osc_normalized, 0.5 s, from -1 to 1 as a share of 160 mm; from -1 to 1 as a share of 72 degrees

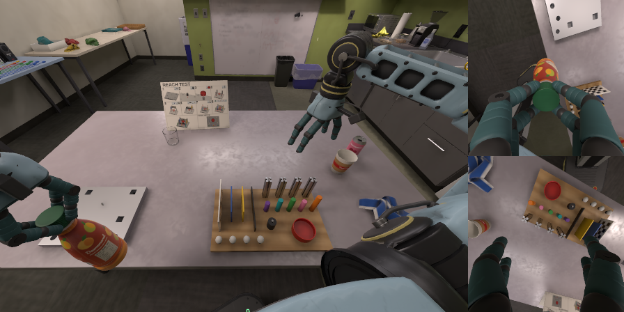R 373 -414 1115, 0 0 -100, 0 100 0, 112, tips 19 -66 131, 19 66 131, -19 66 131, -19 -66 131. L 375 186 1147, -1 0 -100, 74 -67 -1, 16, tips 19 16 130, 19 -16 130, -19 -13 130, -19 12 130. Base. Camera 126 -36 1425, 64 -31 -71, -43 -90 0

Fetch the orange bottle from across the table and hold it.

[0.003, -0.002, -0.002, 0.000, 0.000, 0.000, -1.00, 0.000, 0.000, 0.000, 0.000, 0.000, 0.000, 0.000, 0.000, 0.000, 0.000, 0.000, 0.000, 0.003, -0.002, -0.001, 0.000, 0.000, 0.000, 0.99, 0.000, 0.000, 0.000, 0.000, 0.000, 0.000, 0.000, 0.000, 0.000, 0.000, 0.000, 0.000, 0.049, 0.064, -0.005]
